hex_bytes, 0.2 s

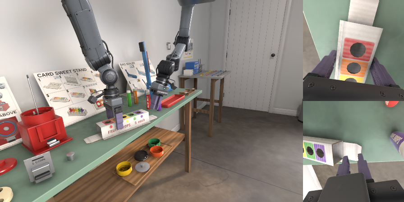R -2 269 780, -34 92 -16, 58 35 73, 22. L -178 289 643, 0 100 -1, -61 1 79, 78. Base. Camera 1176, -2 29 96, 100 6 0

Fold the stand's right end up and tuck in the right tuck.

7F68247E37FE81A97FC418008008008008008002C2800800800
